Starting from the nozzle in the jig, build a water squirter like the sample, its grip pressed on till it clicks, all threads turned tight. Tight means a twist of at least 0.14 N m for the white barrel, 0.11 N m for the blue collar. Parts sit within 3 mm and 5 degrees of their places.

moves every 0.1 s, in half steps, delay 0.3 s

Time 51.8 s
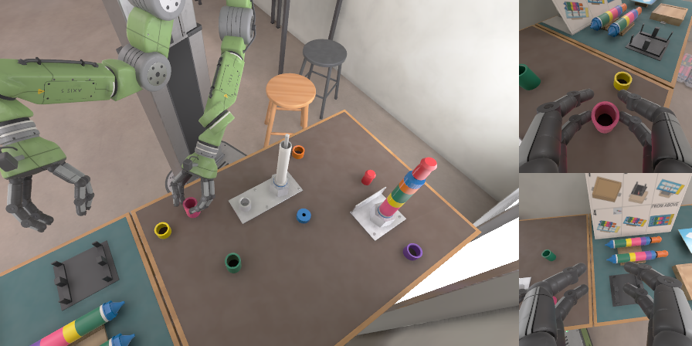C556 R407621311530574440411500455053t518465646i518535646m482535646r482465647e429606406 L452671342467563430409500542032t518524646i518476646m482474646r482526646e484607459

Lm500501500
hold
L500496502
L502480504m500503500r500497500
L508460505
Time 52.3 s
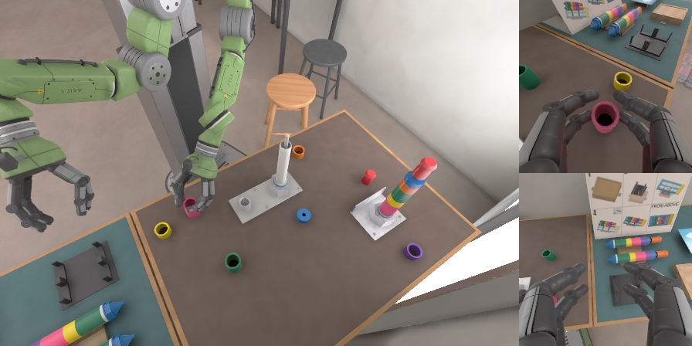C556 R407621311530574440411500455053t518465646i518535646m482535646r482465647e429606406 L452671342467563430409500542024t518521646i518480645m482474647r482526647e484607459

L529440512m500504499r500496499
Re500498500 L550428523500498500500e515502539
L562418528500496500500m500505499e515500543
Re498502496 L566412528500494500500r500495499e513494539
L562408522500494500500
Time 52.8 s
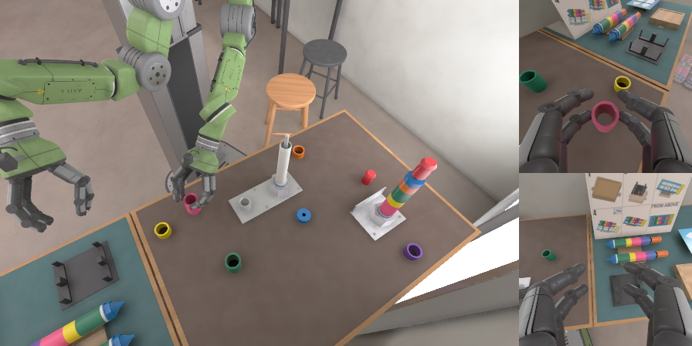C556 R406621311530574440411500455053t518465646i518535646m482535646r482465647e429606406 L454664343467563430409500542032t518524647i518476646m482474647r482526647e485606462

L557406518500492500500m500505499
L559402516500492500500
L563404518500490500500m500506499r500494499
L572410521500490500500
L578418525500490500500
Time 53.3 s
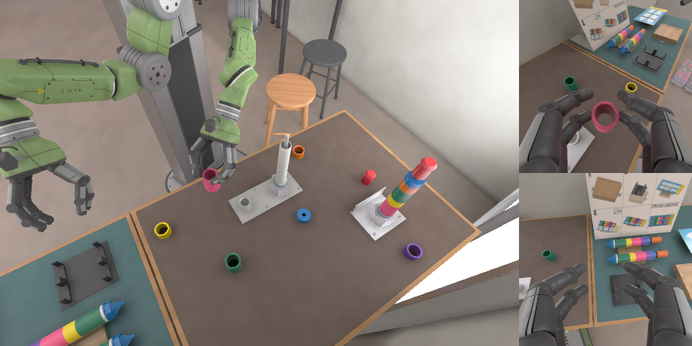C556 R407621311530574440411500455053t518465646i518535646m482535646r482465647e428606406 L471641349471563428407500538032t518524647i518476646m482474647r482526647e488604472

L584426528500490500500m500506498r500493498
L588434530500490500500m500507498
L592442532500490500500
L596448532500492498500
L590460532500494498500r500493498
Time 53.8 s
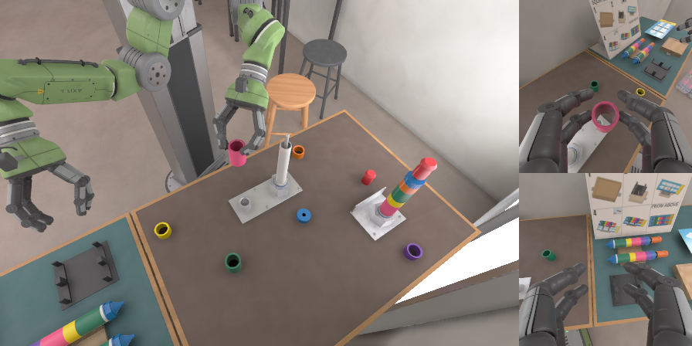C556 R407621311530574440411500455053t518465646i518535646m482535646r482465647e428606406 L490618355477563426404500530032t518524647i518476646m482474647r482526647e490599474

L580472529500494500500m500508498
L554496520r500492498
L527518510
L510536505
L502540502
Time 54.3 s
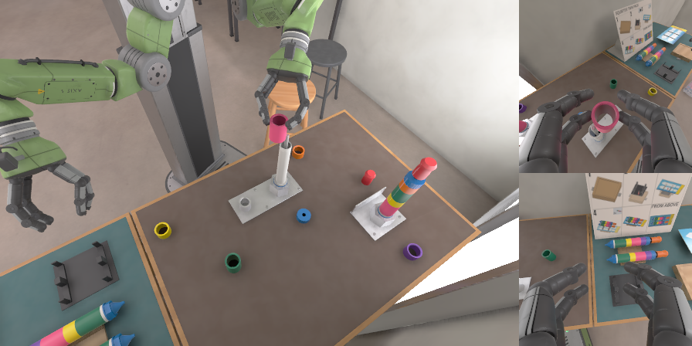C556 R407621311530574440411500455053t518465646i518535646m482535646r482465647e428606406 L513606362482563424403500523032t518524647i518475646m482474647r482526647e493596474

L498528502m500509498
Lr500491498
hold
hold
L502508504
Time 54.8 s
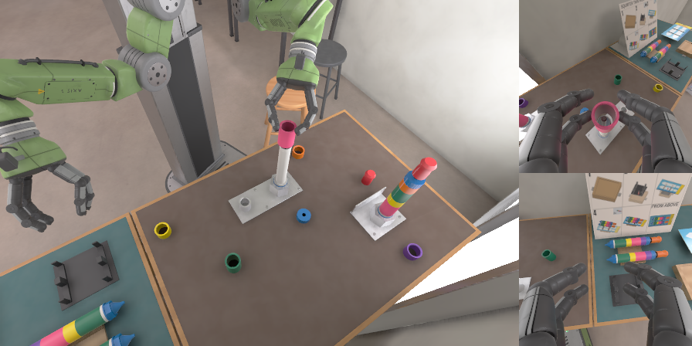C556 R407621311530574440411500455053t518465646i518535646m482535646r482465647e428606406 L517614363482563424403500523032t518524647i518475646m482474647r482526647e493598476

L504518504m500510497
L502526502
L500534502r500490497
L500552502
L500570502
L500582502
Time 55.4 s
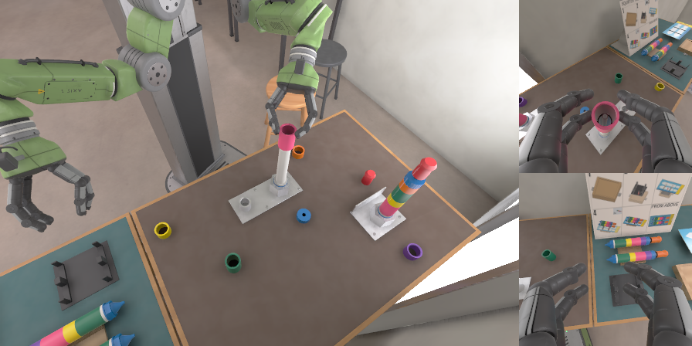C556 R407621311530574440411500455053t518465646i518535646m482535646r482465647e428606406 L518617363482563424403500523032t518524647i518475646m482475647r482526647e493599476

L498586504
L500586504m500510498r500489497
L500586504
L500578502
L498570502m500511497
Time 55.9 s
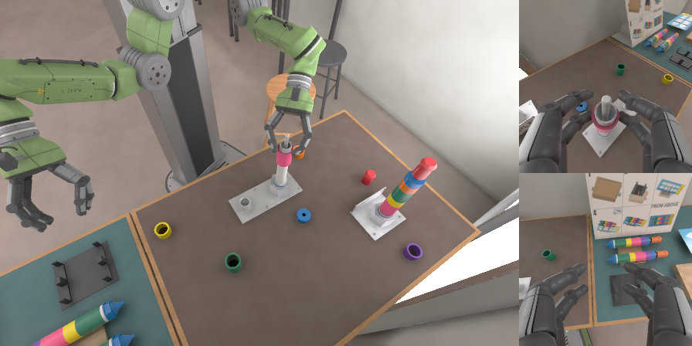C556 R407621311530574440411500455053t518465646i518535646m482535646r482465647e428606406 L518636363482563424403500523032t518524647i518475646m482475646r482526647e492603478

L498550502r500489497
L500532504t500503500i500497500m500508497r500491497
L500512502t500509500i500492500m500502498r500498498
Lt500510500i500490500m500498498r500502498
Lt500508500m500497499r500503499
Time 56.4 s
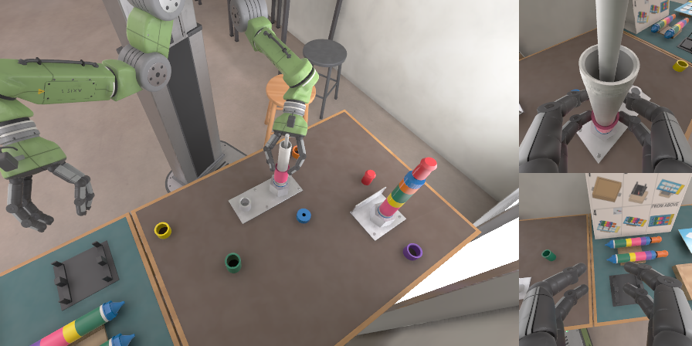C556 R407621311530574440411500455053t518465646i518535646m482535646r482465647e428606406 L517655363482563424403500523032t518524647i518475646m482475647r482525647e492607478

Lm500495500r500504500
Lm500494501r500506501
Lm500494501r500506501
Lr500505501
hold
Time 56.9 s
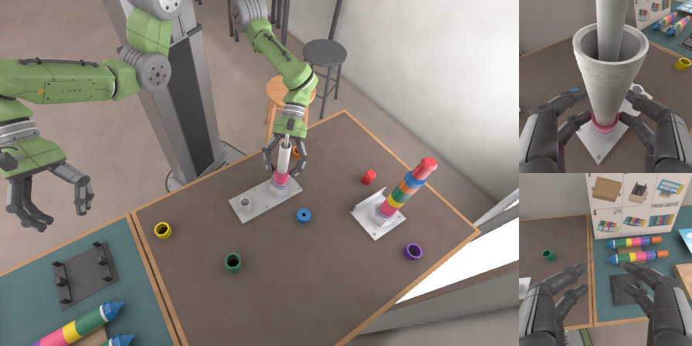C556 R407621311530574440411500455053t518465646i518535646m482535646r482465647e428606406 L518657363482563424403500522052t518535647i518466646m482472645r482528645e492607478

hold
hold
hold
hold
R509518509498494500500 L503486520
